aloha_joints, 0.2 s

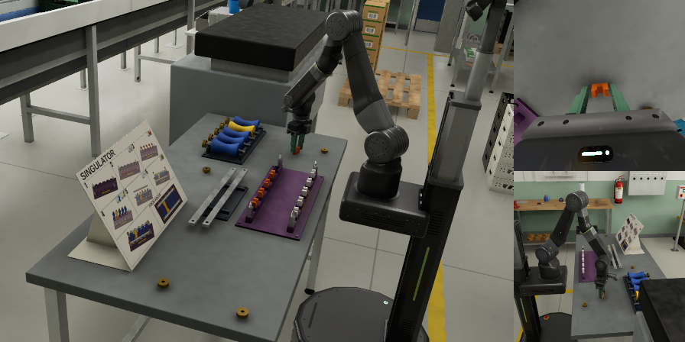R joints 26 41 102 0 37 -2, 410 -242 28, 0 0 -100, -39 -92 0, 40. Torso joints 484. Base. Camera 82 1790 916, 21 -87 -44, -96 -28 9
[0.448, 0.719, 1.786, -0.008, 0.638, -0.040, 0.37, 0.484, 0.000, 0.000, 0.000]

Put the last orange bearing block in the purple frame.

[0.449, 0.717, 1.788, -0.001, 0.631, -0.046, 0.00, 0.484, 0.000, 0.000, 0.000]
